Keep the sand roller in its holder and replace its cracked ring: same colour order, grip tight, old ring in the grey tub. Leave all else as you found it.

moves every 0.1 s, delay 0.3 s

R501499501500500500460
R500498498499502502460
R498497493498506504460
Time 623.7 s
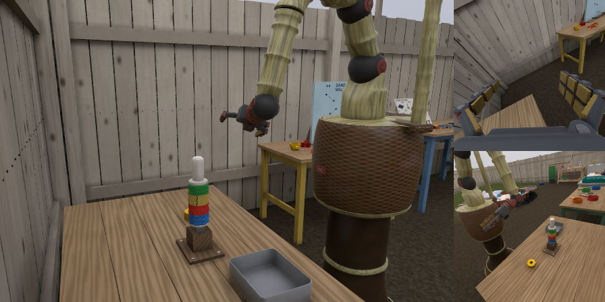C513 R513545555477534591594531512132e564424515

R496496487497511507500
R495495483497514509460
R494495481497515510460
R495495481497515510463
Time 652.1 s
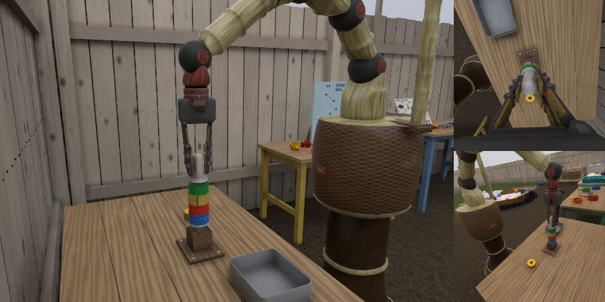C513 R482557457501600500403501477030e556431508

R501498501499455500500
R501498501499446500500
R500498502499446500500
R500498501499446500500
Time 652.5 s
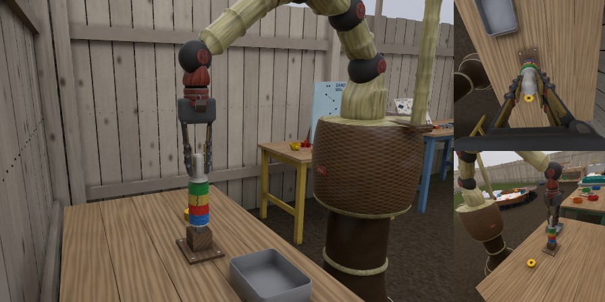C513 R482557456501600500410501456030e556432508

R501498501499446500500
R501498501499446501500
R501498501499446500500
R500498501499445500500
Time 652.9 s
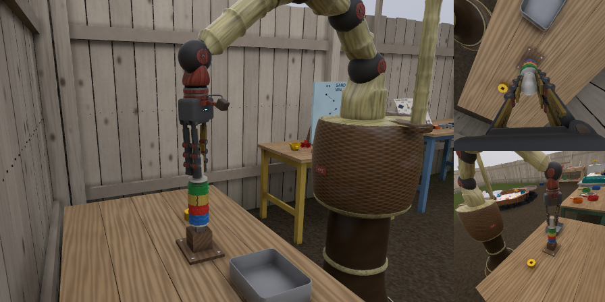C513 R482557457501600501460501408030e556432508

R500498501498445500500
R501498501498446500500
R501498501499446500500
R501498501499446499500
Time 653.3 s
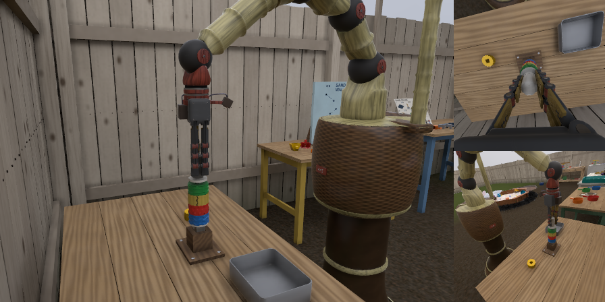C513 R482557457500600501548501412030e556432507

R501498501499446499500
R501498501499445499500
R502498501499445499500
R502498501499446499500
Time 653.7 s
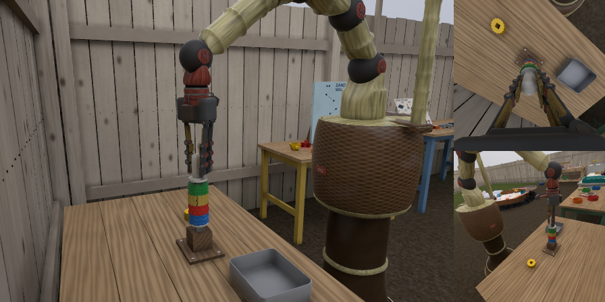C513 R482557457500600501593500464030e556431507

R502498501499446499500
R501498502499446499500
R501498502500446499500
R501498501500445500500
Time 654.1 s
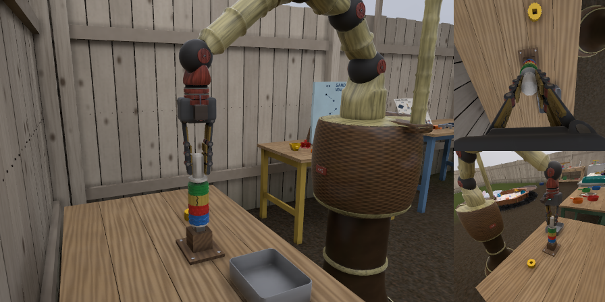C513 R482557457500600500591500543030e556431508

R501498501500445500500
R501498502500446500500
R501497502499449500500
R501493502499468500500
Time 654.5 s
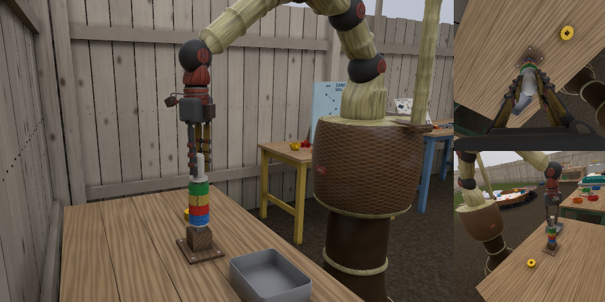C513 R482557456500600500522500598030e556431508

R501488501500488500500
R501490501
R501495501
hold
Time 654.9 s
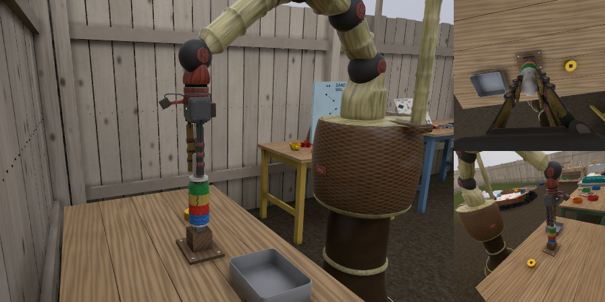C513 R482555457501600500465501593030e557430508

hold
hold
hold
R503486502
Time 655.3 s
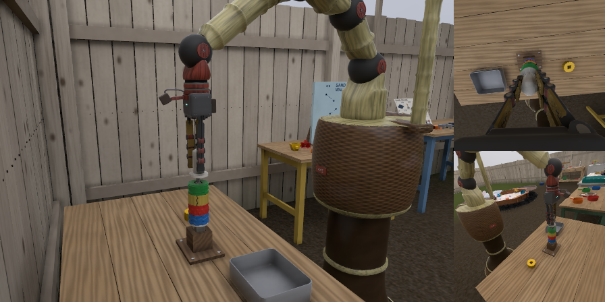C513 R482554456501600500464500593030e557430508

R508477501
R524484500500499500500
R541503499500497500500
R545519498500496500500
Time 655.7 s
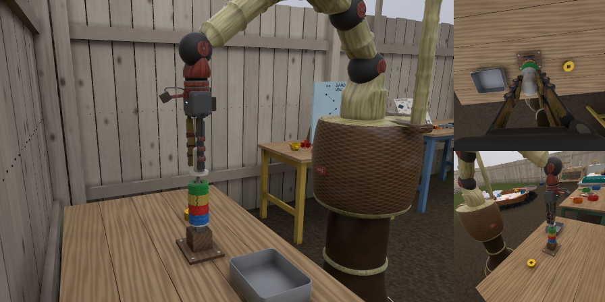C513 R483549456500600500464500593030e559427509

R540528498500496500500
R532538500500497499500
R527542500499497499500
R524544500499497500500
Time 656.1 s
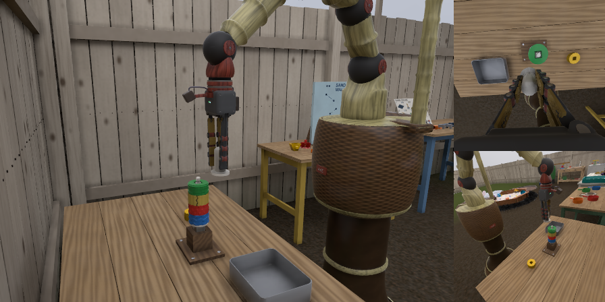C513 R498554456500600500460500592030e565422509

R523544500500496500500
R522544500500496500500
R521545500499497500500
R520546500499497501500
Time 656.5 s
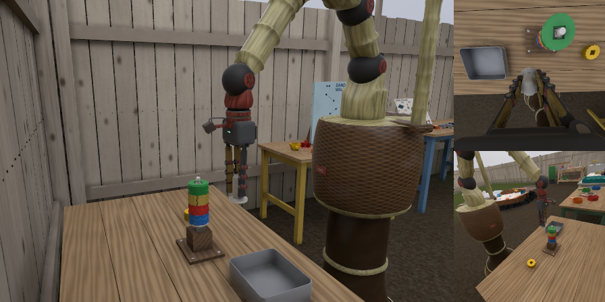C513 R510573455501600500456500590030e566427504

R517545501
R511540501500499500500
R505533501499499500500
R501522501
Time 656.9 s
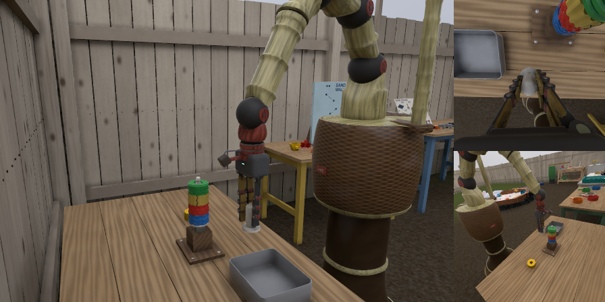C513 R518594454501600500451500587030e565438498

R501513502499500500524
R501504501500500500500
R501500501
hold
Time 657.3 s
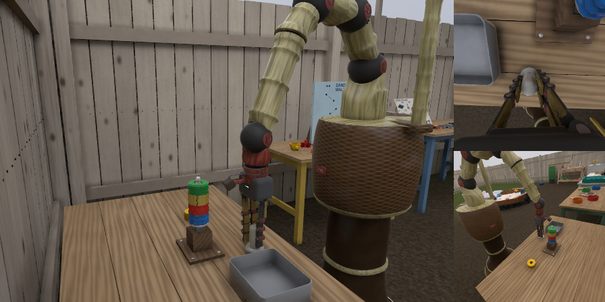C513 R520608454501600500450501587030e562449494

hold
hold
hold
hold
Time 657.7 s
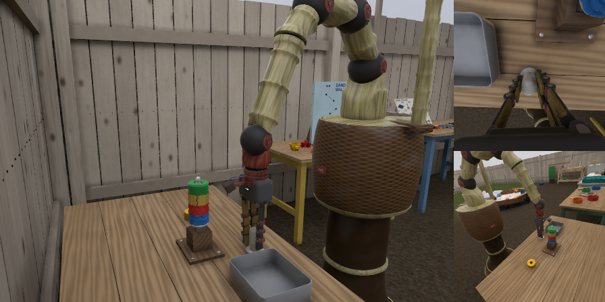C513 R520608454501600500450500587034e562450494

hold
hold
hold
hold
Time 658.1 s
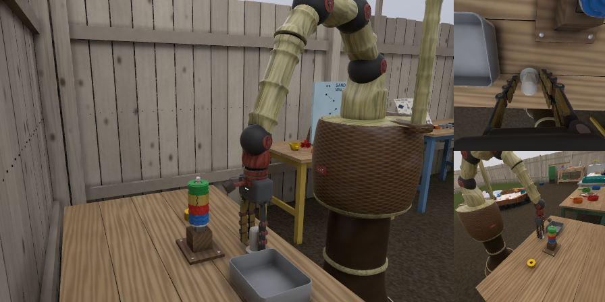C513 R520608454501600500450500587054e562450494

R501485501
R500470501500500501526
R498455501499500502500
R497450502499501503500
R490456503497503508500
R484467504495505513500
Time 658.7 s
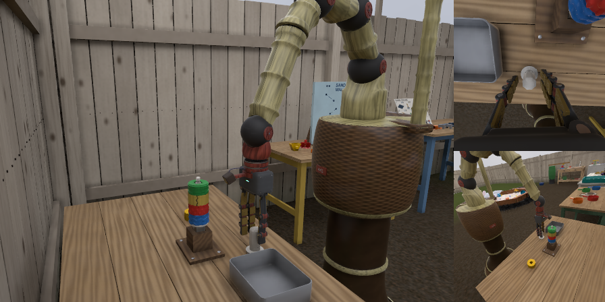C513 R520600454500600500450500587054e563445495

R482475505494506516500
R481476504494506516500
R481476504494506516500
R481476504494506517500
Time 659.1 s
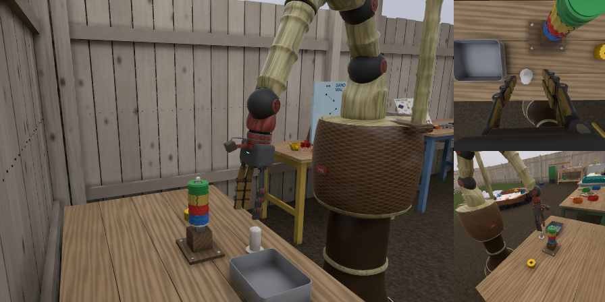C513 R514583456482598493456498590071e571429503

R482476504494506517500
R482476504493506517500
R481476504493506517500
R481477505494506517500
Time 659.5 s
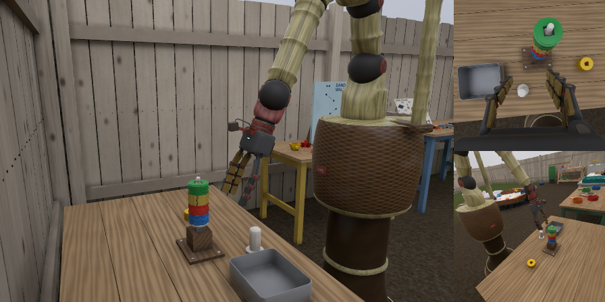C513 R507575457462592488463497593080e578427509

R481477505494506517500
R482478505494506516500e517521513
R485481504495505514500e506509503
R489486502497503510500e501504498
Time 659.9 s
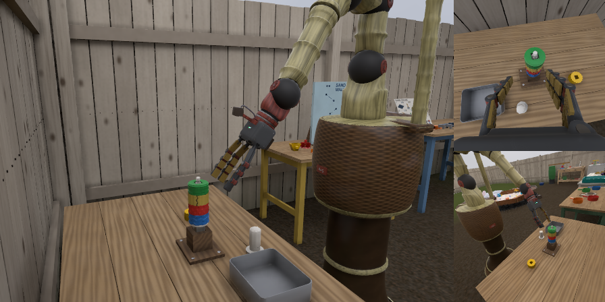C513 R498564458438577484473499596080e595439524

R495492501498502505500e499503497
Re499502498
hold
hold
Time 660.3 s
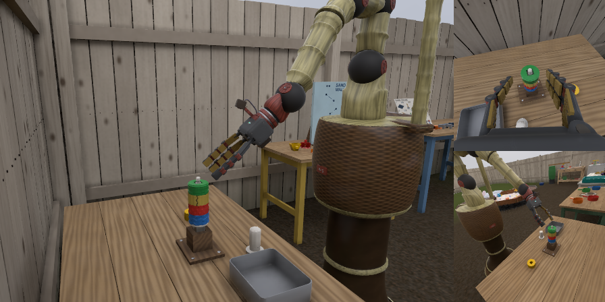C513 R493559459427566483478500597080e597440525

R495503501500500501490e492505492
R488509500e485507488
R483513499e481510486
R483513498
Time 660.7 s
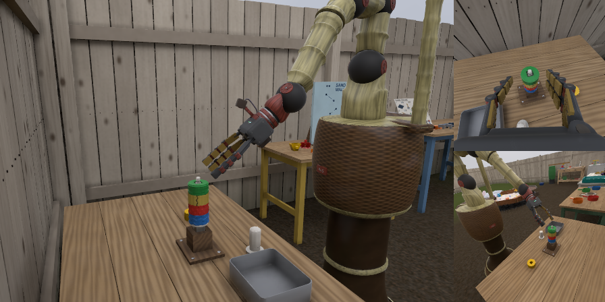C513 R492559459426565483478500598080e597441525

R486511499500500501500
R490506500
R495502501
hold
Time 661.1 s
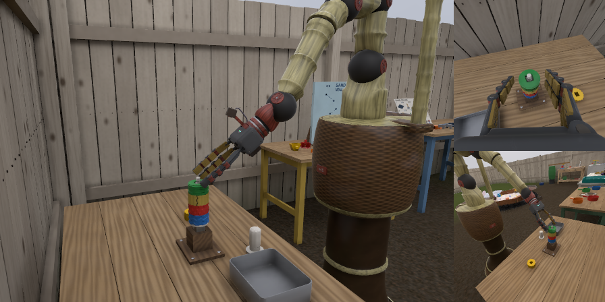C513 R486565458426566484478500598071e591444521

hold
R501498501500500500473
hold
R501499501
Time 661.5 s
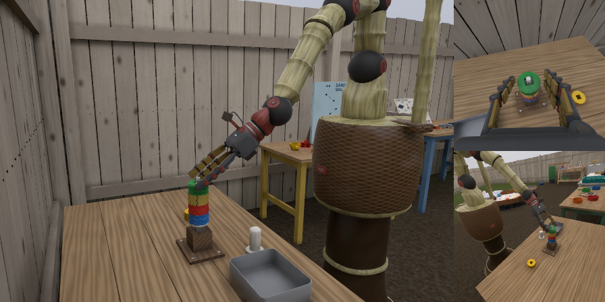C513 R483566458426565484478500598070e589447520

hold
hold
hold
hold
hold
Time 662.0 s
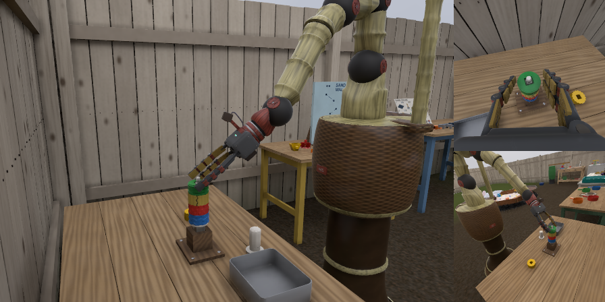C513 R483567457426565484479499598058e589447520

hold
hold
R501490501
R501481501
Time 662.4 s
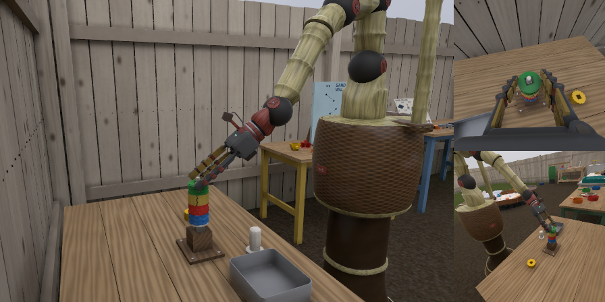C513 R483567457426565484478499598054e589447520

R501474501
R501473502
R500476502
R500482502
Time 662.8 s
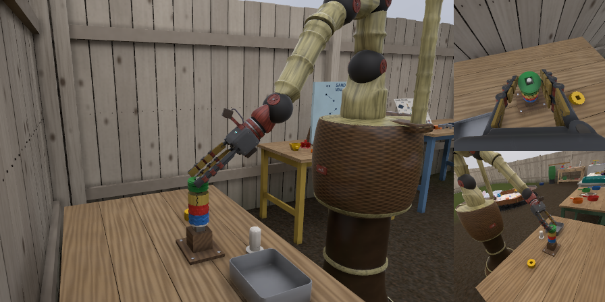C513 R483563457426565484478500598054e590445520

R501490502
hold
R501498501
hold
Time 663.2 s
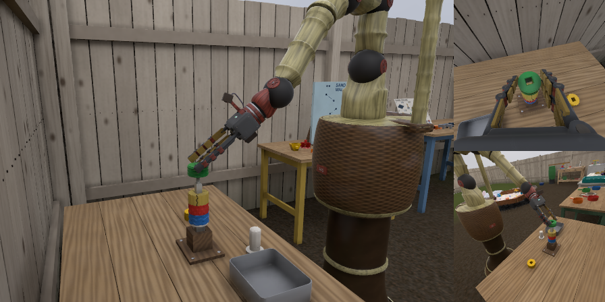C513 R483554458426565484478500598054e591437522

R502498503
R511495509
R521494517
R530501525499501500500
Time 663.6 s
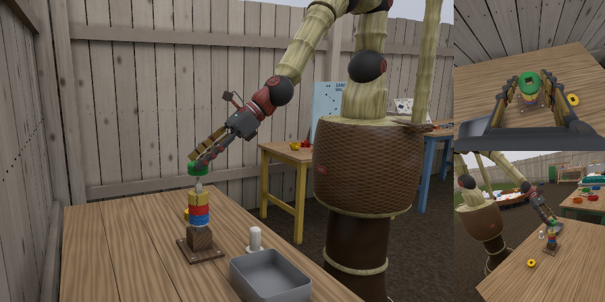C513 R484553458426565484478499598054e592437522

R533513529
R527529527500501500500
R518540521500502500500
R513549517
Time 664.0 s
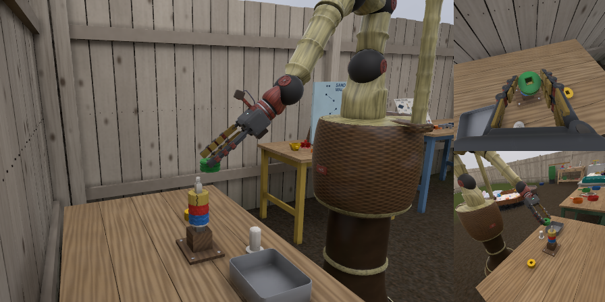C513 R495555467426565484479500598054e600436530

R511550515500501500500
R511549516500501500500
R511547516
R510548514
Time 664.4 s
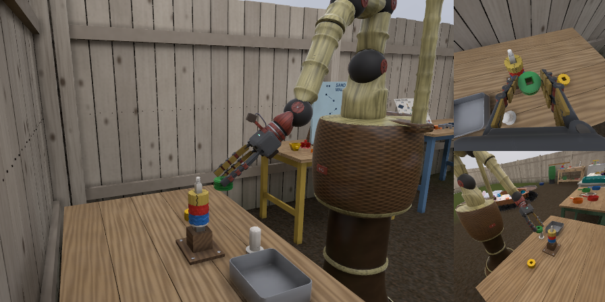C513 R501575474425565486481500598054e596443525

R508548512499501500500
R505544508
R503536504
R502524502
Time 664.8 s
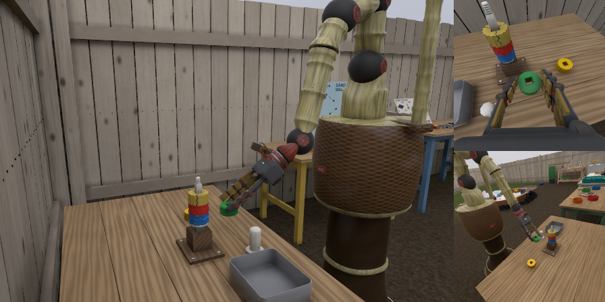C513 R505594479425565486482500598054e590452521

R501514501500500500521
R501505501
hold
hold
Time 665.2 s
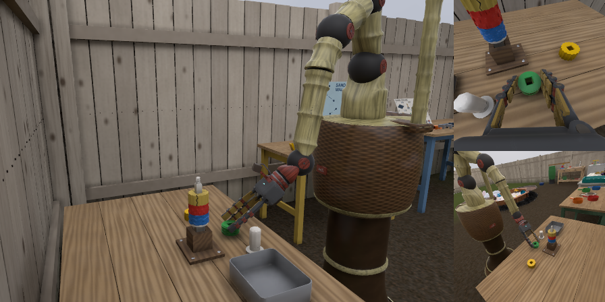C513 R506609481425565487483501599054e585466516

hold
R500498501
hold
hold
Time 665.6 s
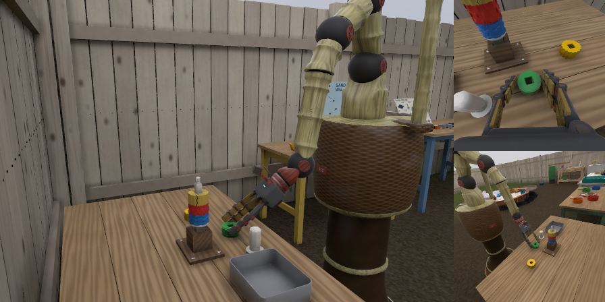C513 R506610481425565487483500599069e585466516

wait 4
R499498500
hold
hold
hold
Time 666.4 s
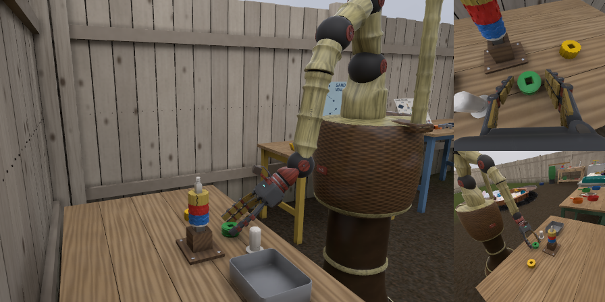C513 R506610481425565487483500599075e585466516

hold
R505487502
R509475502500500500506
R508461499
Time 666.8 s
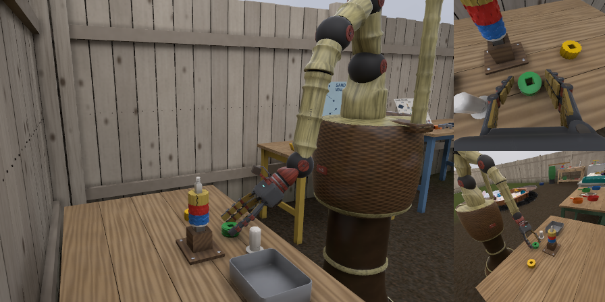C513 R505609480425565487483500599075e585466515

R503455494500499501500
R492454484
R484459478500499501500
R479460473500499501500
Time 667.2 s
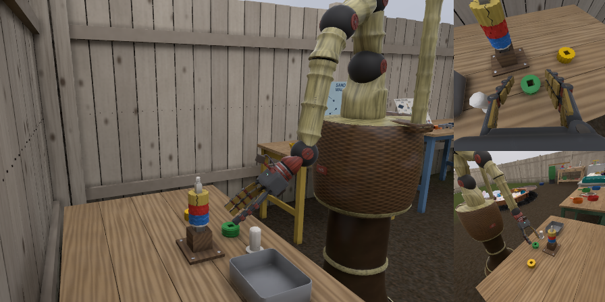C513 R508595479425564486482500598075e589454518

R479461474500498501500
R479461475499498501500
R481462477499499501500
R485469482500499501500
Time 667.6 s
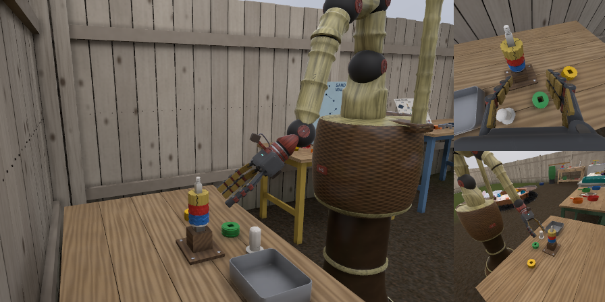C513 R500579468424564485480500598081e589444517

R490479487
R495489494
hold
hold
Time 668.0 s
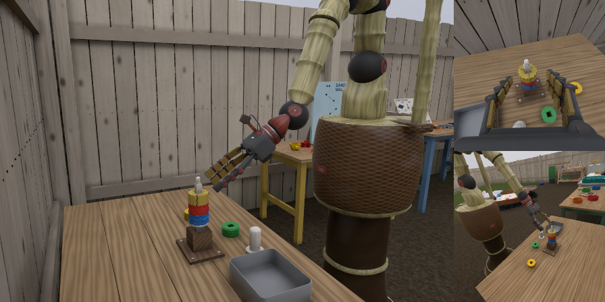C513 R494568460424563483478500598081e589438516

hold
hold
R494503500499500500490
R488508499
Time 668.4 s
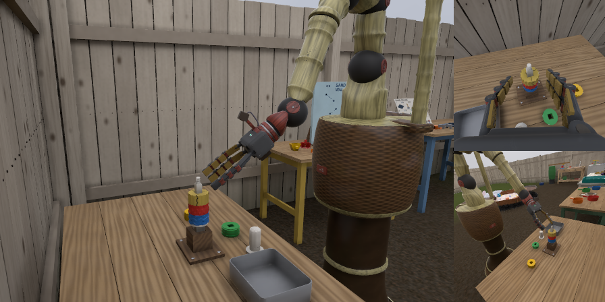C513 R493566459424563483478500598081e588437515

R484512499
R484512498
R487510498
R490507499
